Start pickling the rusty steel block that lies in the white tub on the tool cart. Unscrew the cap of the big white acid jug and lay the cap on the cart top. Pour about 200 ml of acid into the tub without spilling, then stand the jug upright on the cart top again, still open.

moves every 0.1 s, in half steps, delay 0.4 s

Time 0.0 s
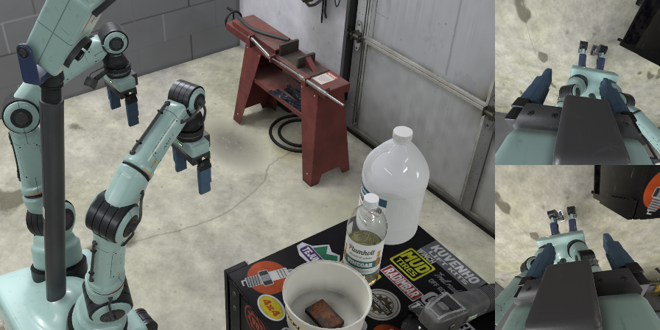C538 R466742543500600500559500419094e429722491 L415742613500600500559500419094e356721587

hold
R500496500 L500496500
R500484500e500486500 L500484500e497488509
R500468500e500468500 L500468500e496472514
R501450502e501452502 L503450501e497456518
R503436501e500444506 L503436503e501450521
R503430501e492438513 L503430501500500500500e504446520
R503434501e499438504 L501434502e501442515
R501436502e502438499 L500436500e499440509
R501438502500500500500e512440492 L503440501e497438505
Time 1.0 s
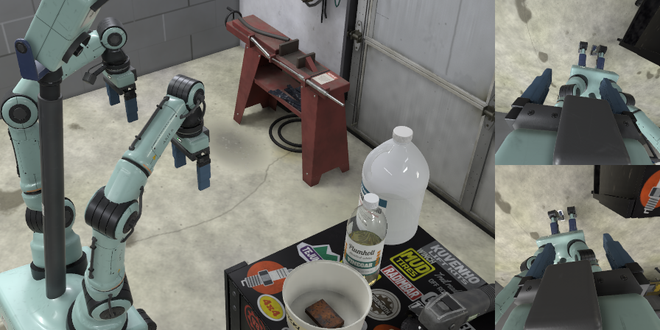C538 R466736543500600500559500419094e430716492 L415736613500600500559500419094e356715590

R503436501e512438492 L503438501e497436505
R503440501e508438491 L503440501e497436503
R503442501e503438495 L502442499e495438504
R500450500e498440492 L500450500e492442501
R497464499e494450489 L499464498e489450497
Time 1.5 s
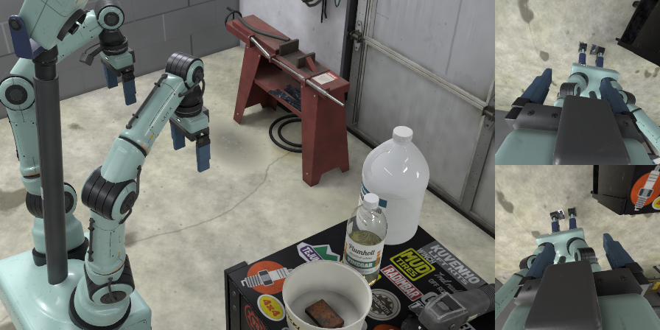C538 R466722543500600500559500419094e430703492 L415722613500600500559500419094e356703592

R497482499 L497480499e489468499
L497494499
R497500497
hold
hold
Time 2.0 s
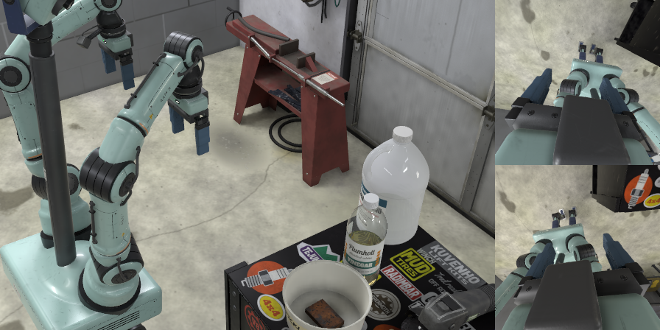C538 R467712543500600500559500419094e430692490 L415712613500600501559500419094e354692593

hold
hold
R513500502497502497500
R523502501495504491495
R544506500492510484500
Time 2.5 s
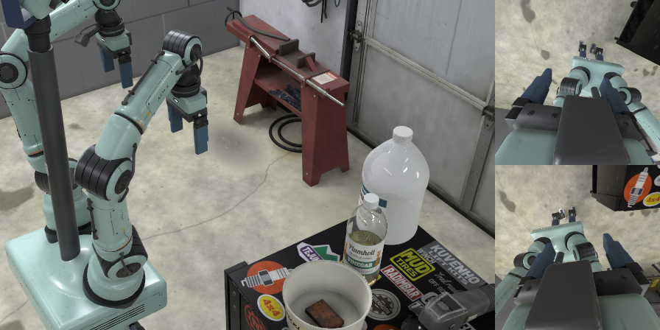C538 R466712543500600500559500419094e430692490 L415712613500600500559500419094e354691593

R564510502490512476496
R581512503486516469500
R591514502482518464496
R595514502481520460500
R597512502481520460496
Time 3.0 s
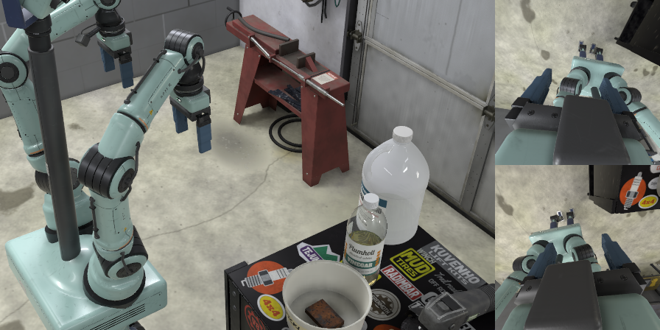C538 R471712543506600497556495418085e432692491 L415712613500600500559500419094e354691593

R595510502479520461500
R595508502479522461496
R594506503479522461500
R594504503479522461496
R594502503479520461500
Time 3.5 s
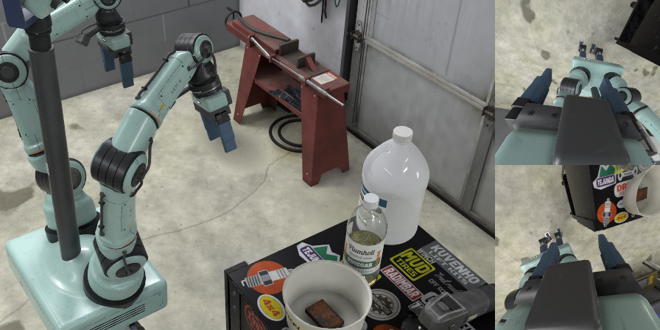C538 R489715544529594483541471413077e439691496 L415712613500600500559500419094e354691593

R594500503479520461496
R595500502479522461500
R595498502479522461496
R597498502479522461500
R599496501479520461495
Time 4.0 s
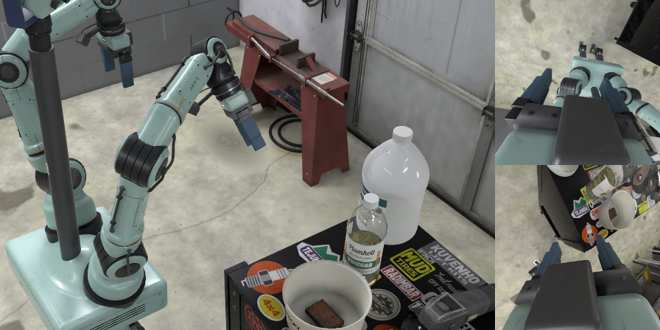C538 R508716544548579463517450415065e450693502 L415712613500600500559500419094e354691593

R598496504479520463500
R597496502479522463496
R594496503479522461500e546534565
R590496504477522461496e538532570
R582496505477522461500e533534574
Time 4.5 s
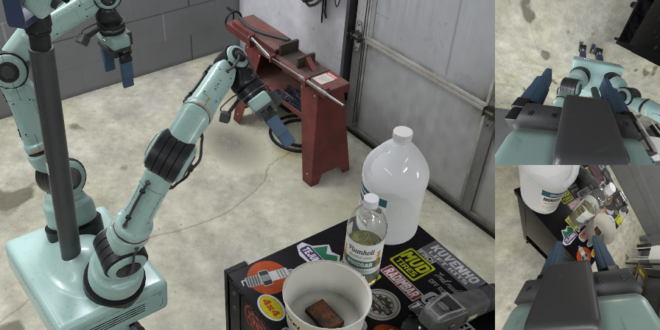C538 R528716544560557444488437423056e463699512 L415712613500600500559500419094e354691593

R575496505477522463496e534540577
R571500506477524463500e534546579
R565500506476524466497e533554582
R555500507479524467500e531558580
R547500508480520471500e527558575
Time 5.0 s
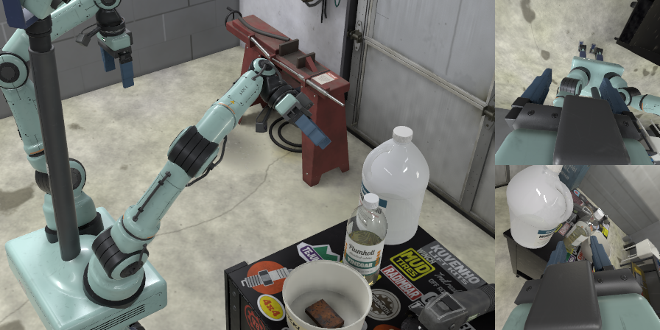C538 R547715545561532427460433437044e472706526 L415712613500600500559500419094e354691593

R534500508484516476500
R525500505488512483500
R514500504494506489500
hold
hold
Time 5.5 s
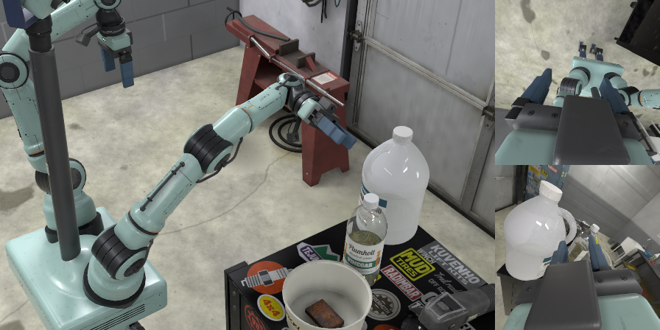C538 R559716546552507415436437456041e478717542 L415712613500600500559500419094e354691593

hold
hold
R505500490500504500500
R512502479500506500500
R522504463500510500500
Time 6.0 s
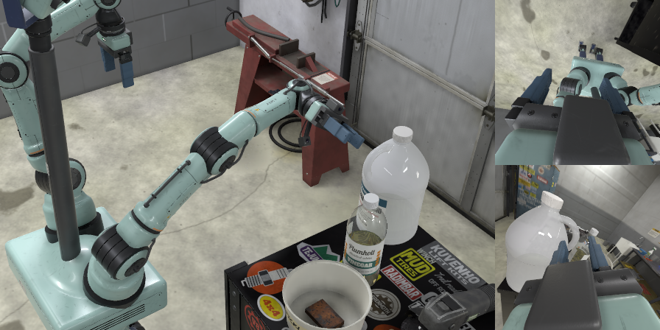C538 R561716547549500413430440461041e480721545 L415712613500600500559500419094e354691593

R529504453500510500500
R530504450500510500500
R527502453500510500500
R521502462
R518502465
R515500468
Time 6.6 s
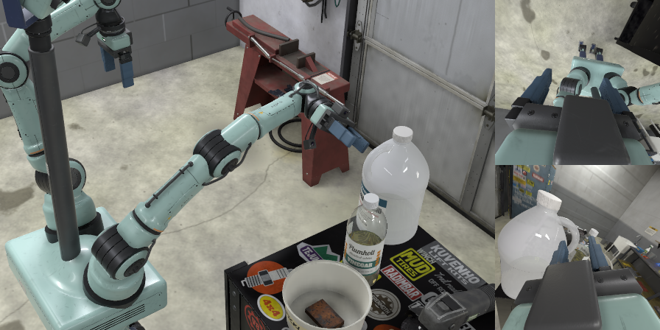C538 R565716541545500410428440464041e483724544 L415712613500600500559500419094e354691593

R513498468
R513500470
R513500475500500500490
R511502484
R510502492500500500469
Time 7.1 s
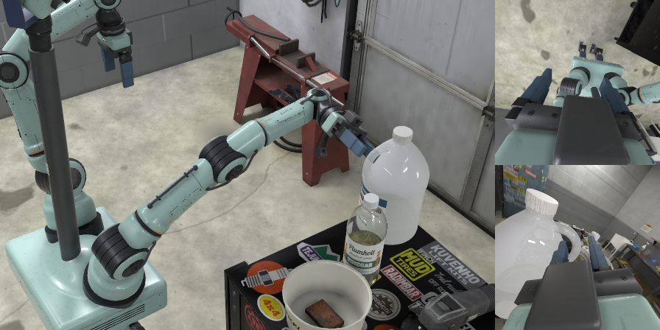C538 R569717533541500409427440467041e485725542 L415712613500600500559500419094e354691593

R511502501
R509500503
hold
hold
hold
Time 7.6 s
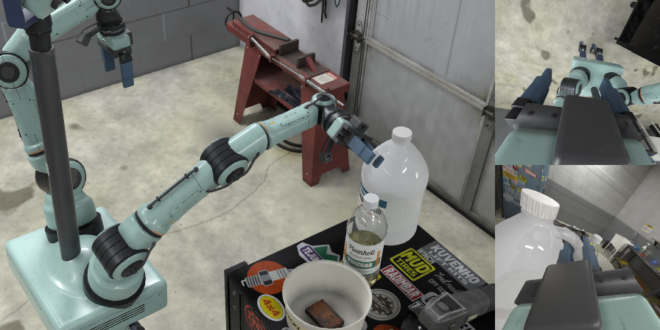C538 R571717529541501409427440467022e486726541 L415712613500600500559500419094e354691593

hold
R501492502 L500500500500524500500
R501480502 L500500500500552500500
R496462501498496501500 L500500500500586500500
R490446501498494501500 L498500501500608500500
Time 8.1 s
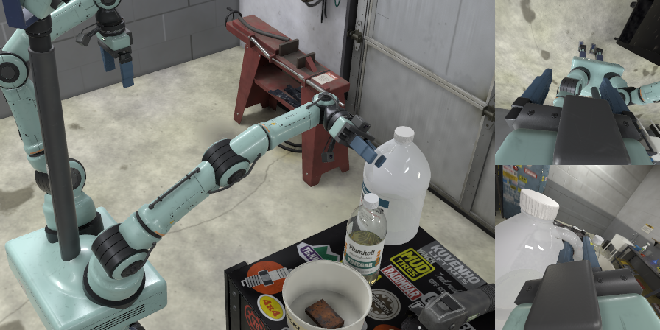C538 R572717530541500409427440467022e487727542 L415712613500600500559500419094e354691593

R479444499497486499500 L496500499500622500500
R469450502497480499500 L496500499500626500500
R459462503497470503500 L498500501500630500500e501502508
R451470504496466506500 L500500500500630500500
R447474505494462508500 L497500499500630500500e501500497
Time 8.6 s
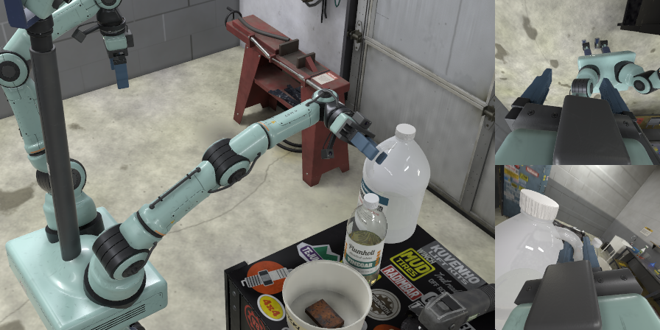C538 R572712530543501410430437466022e485724541 L415712613500600500516500401094e353692596

R442476504492462509500 L497500499500628500500
R443476506490460509500 L497500499500614500500e501498496
R443480506488460508500 L500500500500596500500
R443482506488462508500 L506502498499566498500
R441482507486462509500 L515504495498542494500
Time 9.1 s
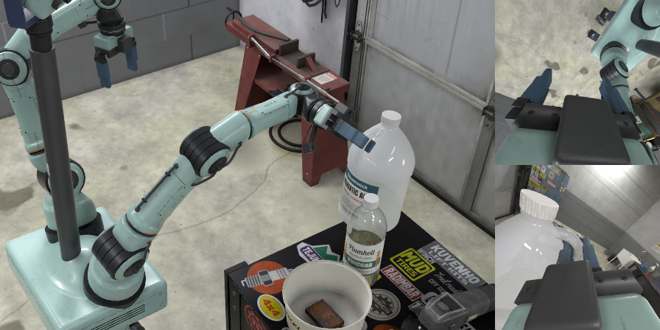C538 R564706531562500422443431455022e471705524 L415712613500600500432500427094e354693597

R442484509485462507500 L529506493496530489500
R442484509485460507500 L543506490493530485496
R442488509483460506500 L556506486492536482500
R442490510483460506500 L565506479491540480500
R442490509483460506500 L567506474491542478500
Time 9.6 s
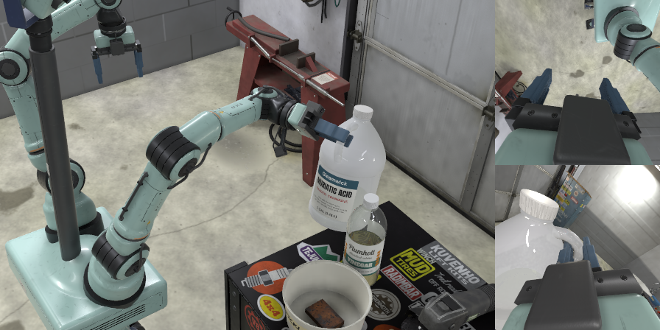C538 R553703533582501442464422448022e456695507 L417712613501600499404501473094e354692598

R442490509482462504500 L570504469491544478496
R440490509482460502500 L570500462493544477500
R440492509482460502500 L570496456493544477500
R440494509481460500500 L569492452493544477500
R438496510479460501500 L567490448493544477496
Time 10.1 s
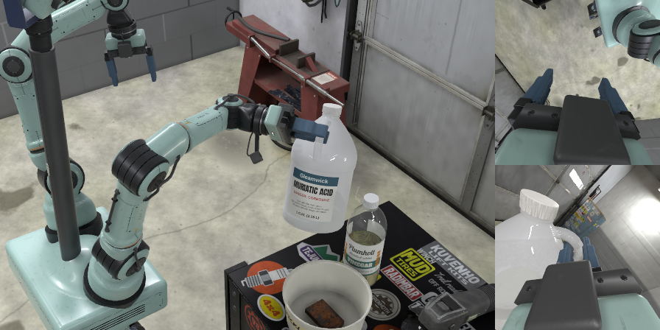C538 R541702534595500468484415450022e442694490 L429713609513599491401513499086e358692602

R438496510479460499500e429530431 L569486446493544477500
R438494510480460496500 L568482444494544477500
R438494510480460496500 L568478444495546478500
R438494510479460494500 L566474445495546478496
R438496510479460494500 L567472447493546479500
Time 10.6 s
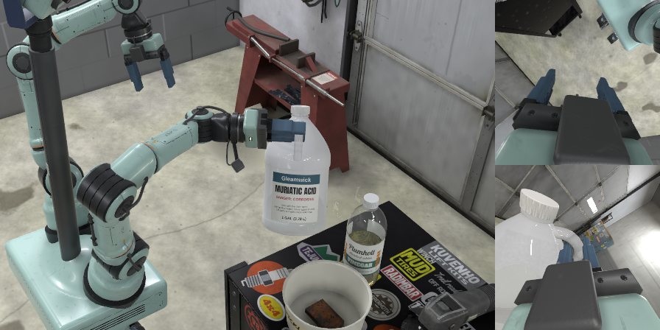C538 R529701536600501496499409460022e428698475 L443712600524595481408529528082e365692605

R438496510480462492500 L565470449493544479500
R442498509482464491500 L565470454493544479500
R447498507482468491500e465548452 L565470455494544477496
R456498506485472492500e472540465 L563474456494544477500
R464498506487478494500e476532472 L563476454494544475500
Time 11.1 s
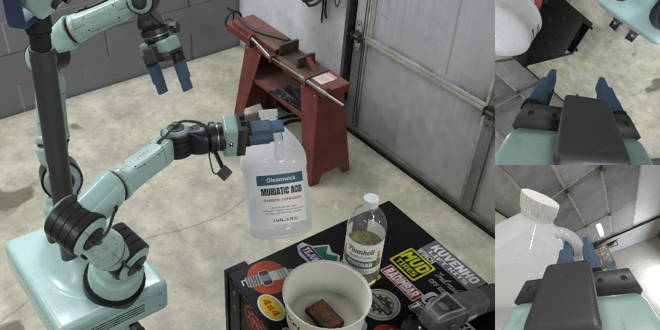C538 R516701538597500524507404473022e416707462 L457707588529590468427543554078e377693609

R472496505489484493500e485522480 L563480454494544475500
R480494502491488492500e491518486 L562482452493542473496e568520503
R488494502e495510491 L562486450493540471500e563522500
Re496506495 L562492450492538469500
R496496499497498497500 L555494448494536470500
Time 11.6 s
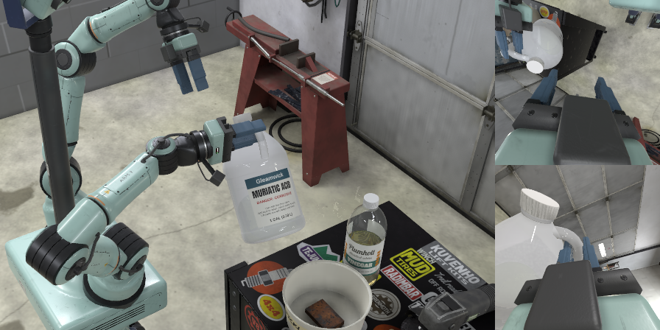C538 R507702539590501543509402483022e410715454 L470702579531584455455554571074e393696610

L547494451495532472500
R498496501495500497500 L539496460494526477500
R501494502494500496500 L531498473494518483497
L518500484
L506500492498504494500
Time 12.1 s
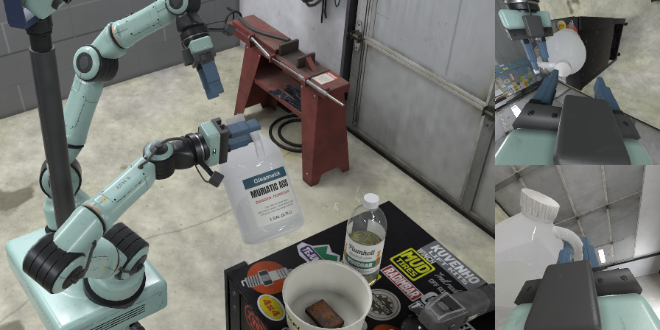C538 R505702540588500547508401485022e409716453 L483699569533575443488563576070e405701609

hold
hold
hold
hold
hold
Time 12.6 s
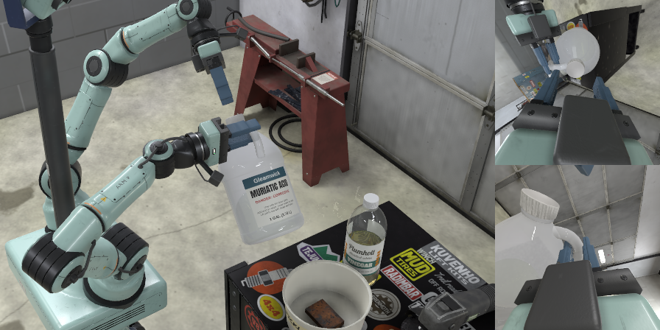C538 R505702540588501547508401487022e409716453 L488699564533571437502566575067e408702609

hold
hold
R498496501495500497500 L504504492502500499500
L507512483
L512522471
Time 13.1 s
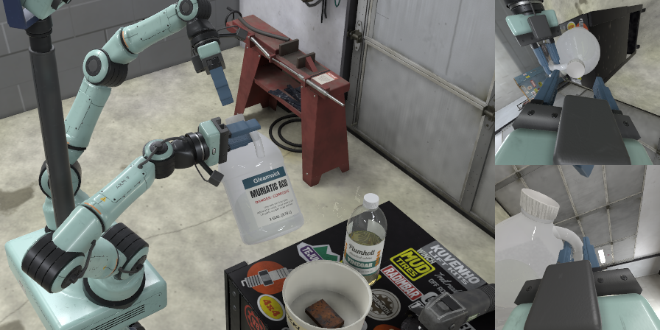C538 R505702540588501547508401487022e409716453 L488699564534570437502566575067e408702609

R500496500 L515530463504498501497
L517534463
L517534467
L515530474
L510524480
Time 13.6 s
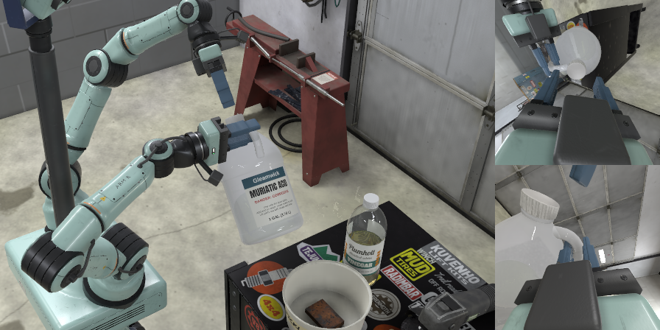C538 R505702540588501547508401487022e409716453 L489701561534571438502565576067e408702609

L506516485
L504508492499500498497
L501502497499500498497
L498500501500500500460
L498500501500500500460
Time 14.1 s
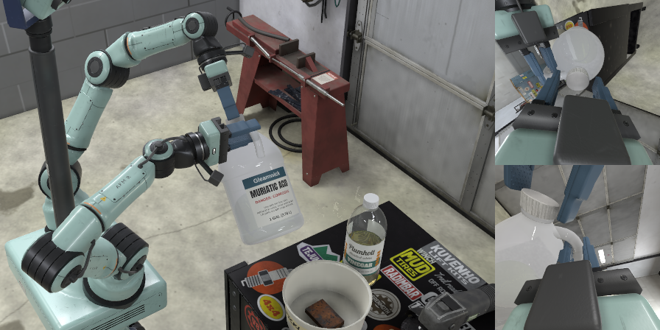C538 R505702540588501547508401487022e409716453 L492708555534572440501564577064e409702608

L497498499500500500490
L499498498500500500490
L497498499500500500490
hold
hold
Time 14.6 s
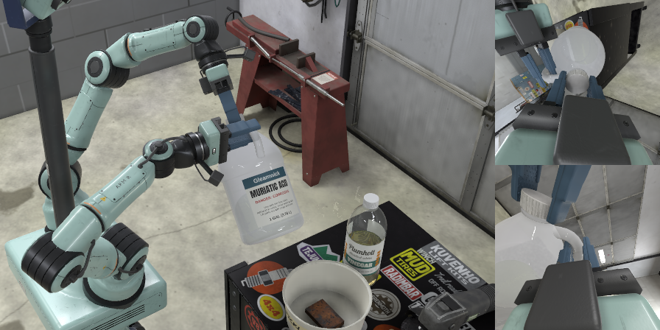C538 R505702540588501547508401487022e409716453 L493708555534572440502564577042e409702608

hold
hold
hold
L500500500490482516500
L500498500480460534500
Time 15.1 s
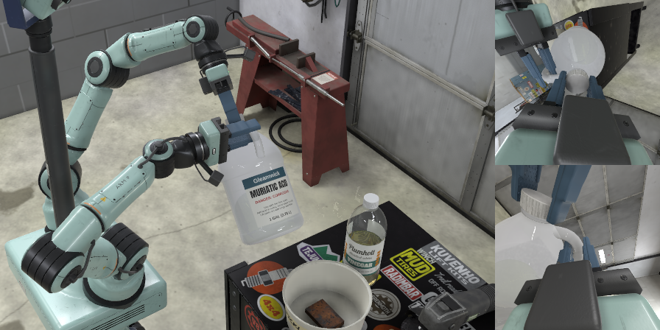C538 R505702540588501547508401487022e409716453 L492708555534572440501564577042e409702608

L500498500466432557500
L500498500459414573500
L497498499453404581500
L498498501450398584500
L498498501450396586500
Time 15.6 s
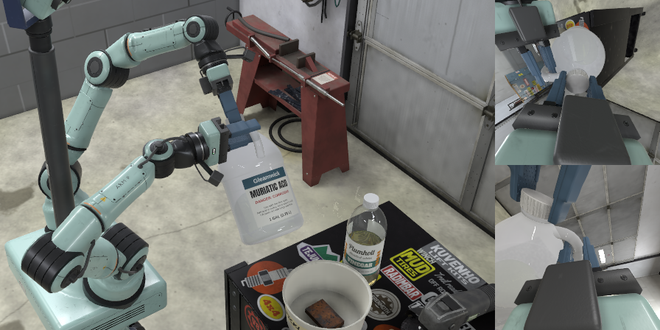C538 R505702540588501547508401487022e409716453 L493708555534572440485567572042e409702607

L500498500448396586500
L500498500448396586500
L500498500448396586500
L500496500450394586500
L500496500450394586500
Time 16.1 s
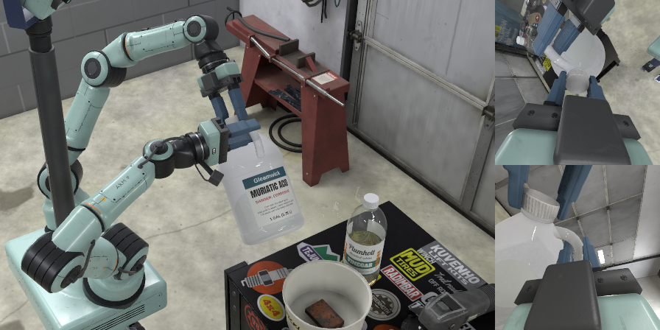C538 R505702540588501547507401488022e409716453 L492708555534573440416552515042e408700605

R500496500500502500500 L500496500450394584500
L500498500450394584500
L501498502450394584500
L501498502450394586500
L501498502450394586500
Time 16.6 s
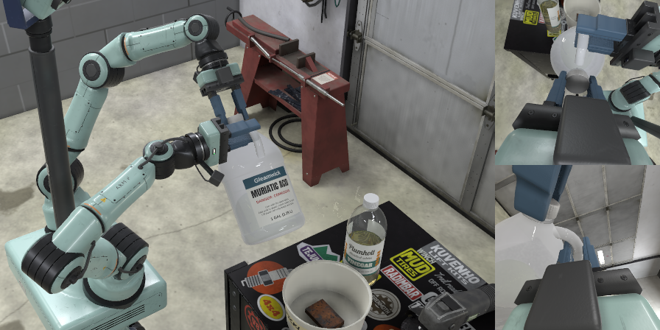C538 R505702540588500548507401488022e409716453 L492708555533573440420488442042e407699602

L500498500452394585500
R498496501 L500498500452394585500
L500500500452394585500
L500500500452394585500
L501500502453394587500
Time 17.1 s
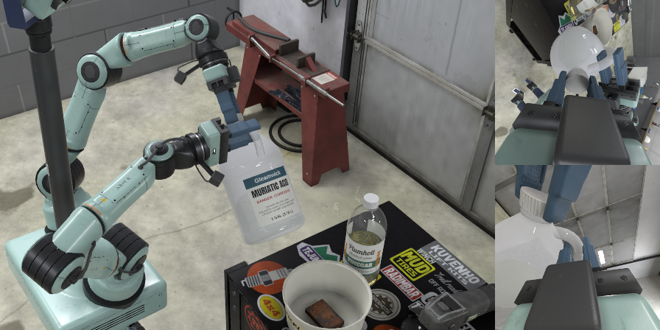C538 R505702540588500547508401487022e409716453 L492708555532572439500435424042e406698600

L501500502453394587500
L500500500453394587500
L500500500453394587500
L500500500453396587500
L500500500458408577500
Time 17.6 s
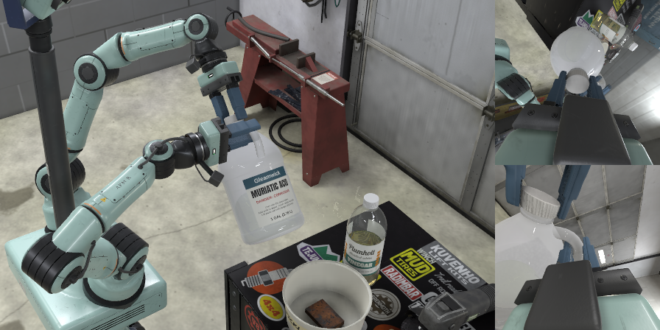C538 R505702540588501547508401486022e409716453 L492708555533572439580444478042e405697598

L500500500464424564514
L500500500478450541500
hold
hold
L498500501500502500500
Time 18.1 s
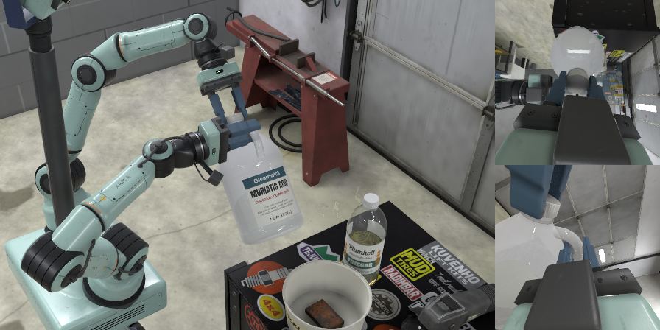C538 R505702540589501546508401486022e409716454 L492708555534572439586502551042e404696596

L498500501508518485500
L498500501517538467500
R500496500496500495500 L498500501529562446500
L498498501539580433500
L500500500544590422500
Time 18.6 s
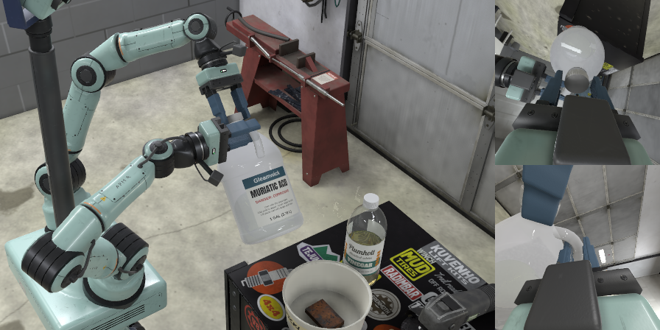C538 R505702540588501547508401486022e409716453 L492708555534572439576517563056e404696595

R498496501495500497500 L500500500547596419500
L500500500547598417500
L498500501547598417500
L498500501547598417500
L498500501547598417500
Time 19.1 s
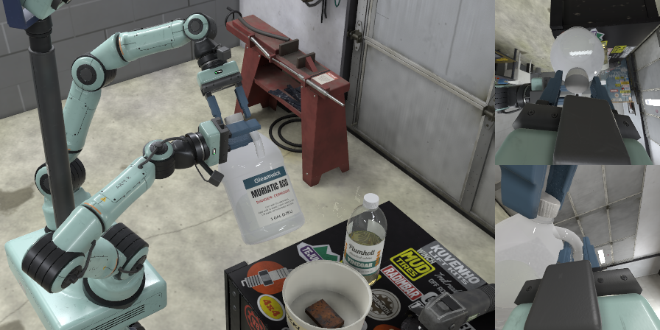C538 R505702540588501547508401487022e409716453 L492708555534572439594471519056e404697597

L498498501547598417500
L498500501547598417500
L500500500547598417500
L500500500547598417500
L500500500547598417500
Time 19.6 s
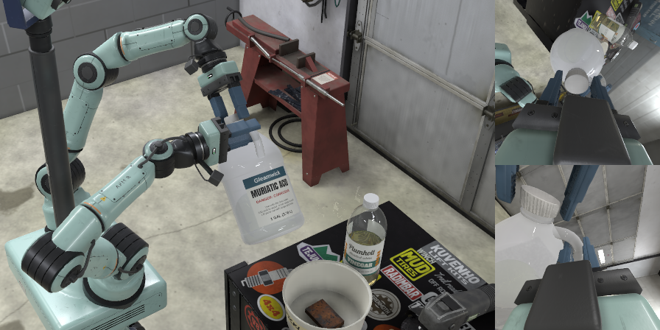C538 R505702540588501547508401487022e409716453 L492708555534572439551432448056e405697599

L498500501547598417500
L498500501547598417500
L498500501547598417500
L498500501547598417500
L498498501547598417500
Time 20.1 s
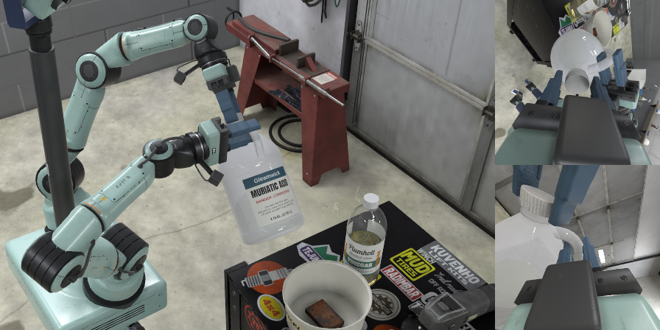C538 R505702540588501547508401487022e409716453 L492708555534572439465450421056e406698602

L498498501547598417500
L500498500547598417500
L500500500547598417500
L500500500546598415500
L498500501546598415500
